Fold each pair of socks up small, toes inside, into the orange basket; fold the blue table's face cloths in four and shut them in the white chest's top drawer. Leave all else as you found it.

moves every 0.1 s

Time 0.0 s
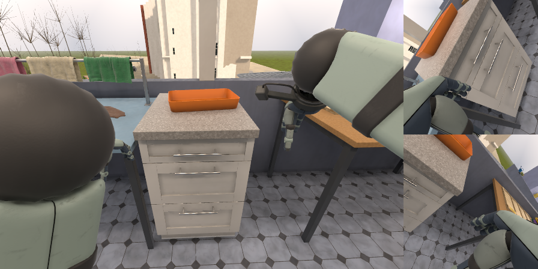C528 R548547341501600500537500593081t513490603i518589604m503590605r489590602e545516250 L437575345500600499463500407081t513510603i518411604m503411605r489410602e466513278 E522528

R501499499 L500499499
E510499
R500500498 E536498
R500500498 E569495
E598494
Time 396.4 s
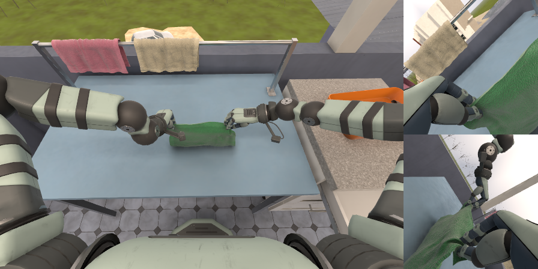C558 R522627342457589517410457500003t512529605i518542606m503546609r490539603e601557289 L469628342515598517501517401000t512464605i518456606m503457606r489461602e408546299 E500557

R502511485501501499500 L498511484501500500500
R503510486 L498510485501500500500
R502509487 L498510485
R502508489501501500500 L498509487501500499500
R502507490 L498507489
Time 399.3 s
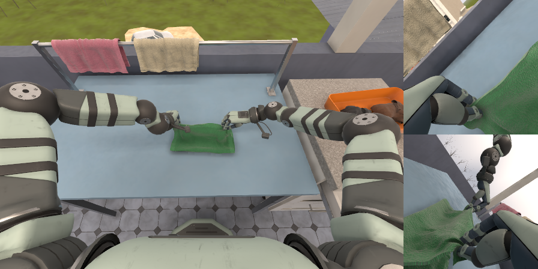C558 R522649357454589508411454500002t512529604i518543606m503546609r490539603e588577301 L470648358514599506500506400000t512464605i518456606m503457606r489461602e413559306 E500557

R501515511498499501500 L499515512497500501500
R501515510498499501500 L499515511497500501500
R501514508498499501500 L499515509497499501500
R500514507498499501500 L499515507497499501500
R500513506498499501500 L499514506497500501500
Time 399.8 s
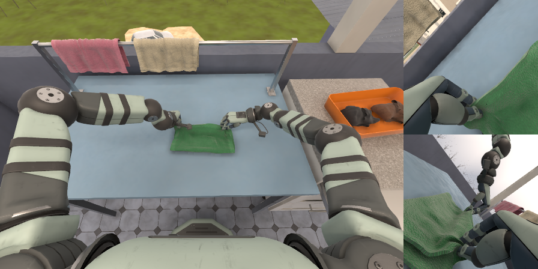C558 R522657362452588504412452500002t512529604i518543606m503546609r490539603e580589303 L470656364511599500501500400000t512464605i518456606m503457606r489461602e419564308 E500557

R501513504498499501500 L499513505496500501500
R501511502498499500500 L499512505496500501500
R501510501498499500500 L499511503
L499506501499499500500
R500501498
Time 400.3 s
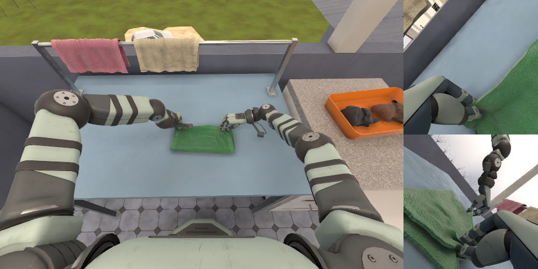C558 R522661364451587500413451500002t512530604i518543606m503546609r490539603e571599303 L470661366510599496501495400000t512464605i518456606m503457606r489461602e423568310 E500557

hold
hold
R503500498t506538479i496475486m502481489 L499500502t506461476
R505499498499500498500t504527488i498485493m501491494r499507501 L499500505499500500500t505472485i498516492m501507495r500496500
R506499498499500497500t501501498i500508500m500509497r499517501 L499499506t502495496i499500498m500495498r500491500
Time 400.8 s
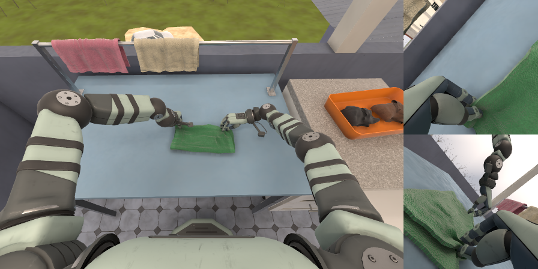C558 R523661364452588499412452500003t511530604i517544606m503548608r489542603e571599303 L470661368509599495501495400000t512464605i518455606m504456606r489460602e424568310 E500557

R507499498500501497500t501481500i500523500m501522497r499527500 L499499507500500499500t501513499i499487500m500488499r499484501
R507499498500501498500t501476500i500522499m501518497r500520500 L499498507t500517500i499487499m500487500r500485500
R505498498500500498500t501474500i500521498m501516498r501511499 L500498507t500518500i500487499m500489500
R504499497500500497500t500477499i500509499m500506499r501508499 L501498507t500508500i500495499m500495500r501495499
R505501497500500497500t500478499i500503500m500502500 L500498507t500501500i500499500m500499500
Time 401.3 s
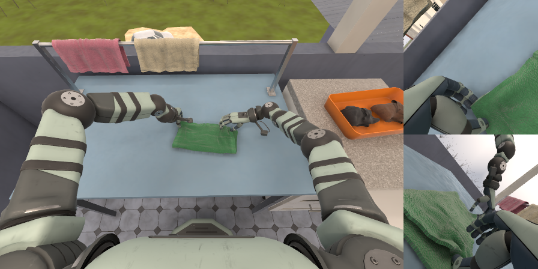C558 R526660364456590500410456500044t513514603i518571605m503570605r489568603e574596304 L470661372510599495501495400027t513481604i518441605m503441605r489443602e426569311 E500557

R505502497500500497500t500480499i500499500 L500498506
R504501498 L500497505500501500500
R504502497500500498500t500483500 L500497503i500501500
R503502497499500498500 L499496503501502500500
R502501497499500498500 L499496502501503500500
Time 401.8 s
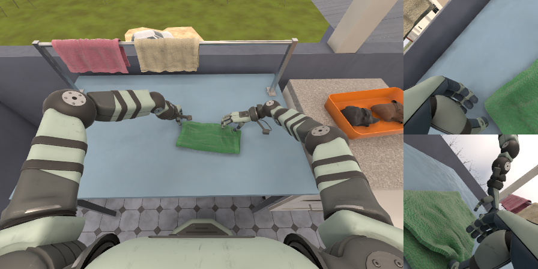C558 R528660364460591500409460500051t513507604i518570605m503570605r490570602e575593304 L470659375510599495498495400024t513479604i517442605m503442605r490442602e426568311 E500557

R501500497500500498500t499487499 L499496502500503500500
R501498497500500498500t499489499 L499496501500503500500e498502500
R501496497t499492499 L499495501501502500500e497502500
R501494497500500499500t500497499 L500494500501502500500
R500492497500500498500t500501499 L499494500501503500500
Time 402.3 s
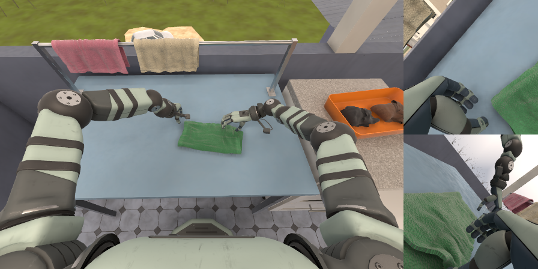C558 R528658363463593500407463501058t513499603i518570605m503570605r490570602e577589304 L469657375510599496493496400024t513479604i517442605m503442605r490442602e424568310 E500557

R499490498500500498500t500505500 L499494499500503500500
R499489499500500498500t500508501 L499494499500502500500
R499493498t500508501 L499495499
Rt500505501 L499498499501501500500
Rt500503501
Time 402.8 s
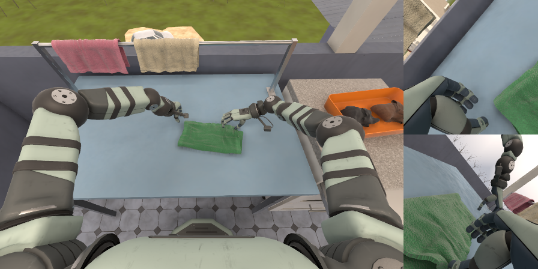C558 R528656363465594500406465501049t513508604i518570605m503570605r490571602e578584305 L469656376510599496490497401024t513479604i517442605m503442605r490442602e423566310 E500557

L500500499500500500500
hold
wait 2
R499498498
R498498498
hold
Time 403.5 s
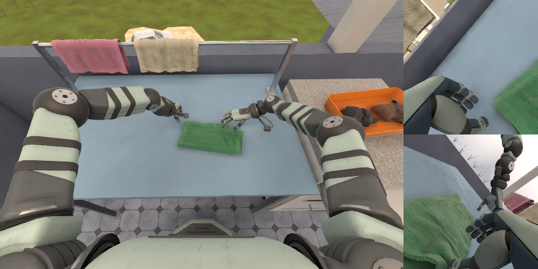C558 R528655363465594500406465501048t513509605i518570605m503570605r490571602e578584305 L469656375510599496490497401024t513479604i517442605m503442605r490442602e423566310 E500557

hold
hold
R498496499500500499500 L501496496501504500500t500504500i500496500m500496500r500495500
R498494499500500498500 L502493493501508501500t500508500i500492500m500492500r500492500
R497493498501501498500 L502492492501510502500t500511500i500489500m500490500r500489500
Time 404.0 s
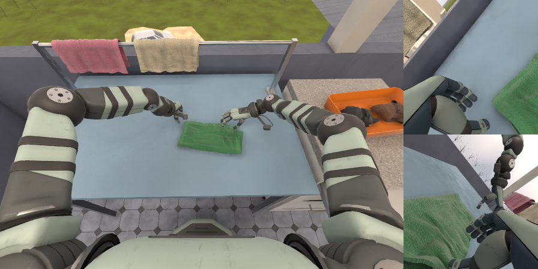C558 R528654364466594500406466501048t513509605i518570605m503570605r490571602e578582305 L470654374508600496483497402035t513484604i517437605m503437605r490436602e422565309 E500557

R496493498501501497500 L503492491501510502500m500492500
R496493499500501497500 L504491490501511501500
R495493499500501497500 L504491489502512501500
R495493500500501497500 L505491490502514502500
R494493499500501496500 L506492489502514502500
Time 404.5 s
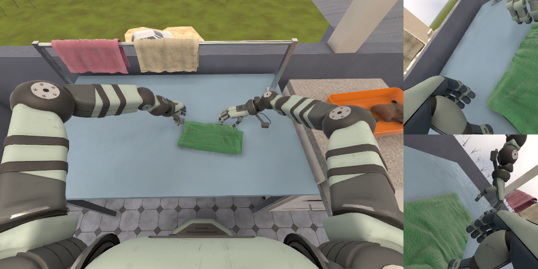C558 R526651364472596501404472503048t513509605i518570605m503570605r490570602e578576306 L472650369504600497461499408047t512491604i518431605m503430605r490430602e419560308 E500557

R494495499500502496500 L507492488501515502500
R493497499500502496500 L507493487501515502500
R492498499500502496500 L508494487502516502500
R491497500500502496500 L509497487502516502500e498500499
R489498499500502496500 L510498487501516501500
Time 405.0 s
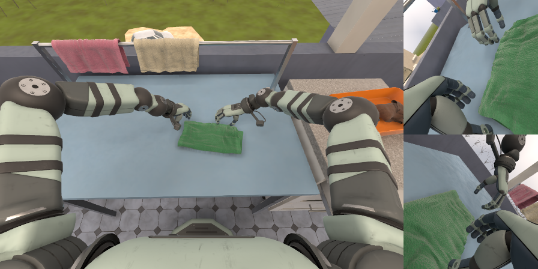C558 R522650364479598501402479506048t513509605i518570605m503570605r490571602e575570307 L477647363500600500436500423047t512491604i518431605m503430605r490430602e417557307 E500557

R488498500500502496500 L510499486501517500500
R487498499500501496500 L510499486500517500500
R487498499500502496500 L511500485500517500500
R488499499500502496500 L513500484500518500500
R488499498500502496500e491499503 L513500484500518500500
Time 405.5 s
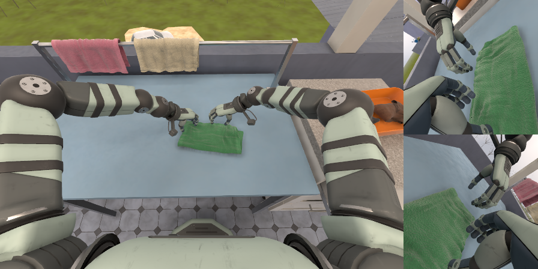C558 R515649365486599502401486510048t513509605i518570605m503570605r490571602e571567309 L483647356500600500415500447047t513491604i518431605m503430605r490430602e418556307 E500557

R489499498500502495500e491500504 L514500485500517500500
R489499498499502495500e489498503 L515500485500517500500
R489502498499502496500 L515501486500517500500
R490505498500502496500 L515502487500517500500
R491507497500501496500 L515501488500516500500
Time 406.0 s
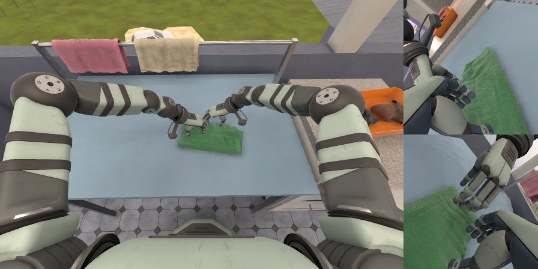C558 R510651364495600501401495513048t513509605i518570605m503570605r490571602e566565310 L491648349500600500403500477047t513491604i518431605m503430605r490430602e423556308 E500557

R491507497500501497500 L517501489500515500500
R494509497500502497500 L518503490500515500500
R496509498500502497500 L519505491500515500500
R498508499499501497500 L520508492500514500500
R499507499 L519511492500513500500
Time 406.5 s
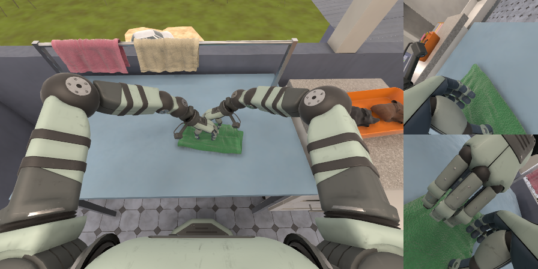C558 R507656364500600500401500516048t513509605i518570605m503570605r490571602e561567311 L501651344500600500400500504047t513491604i518431605m503430605r490430602e433558311 E500557

R500507499 L515513494500512500500
R500508498 L510514495500510500500
R500507499 L504517497500506500500
R500505499 L500519498
R499503498 L499513499
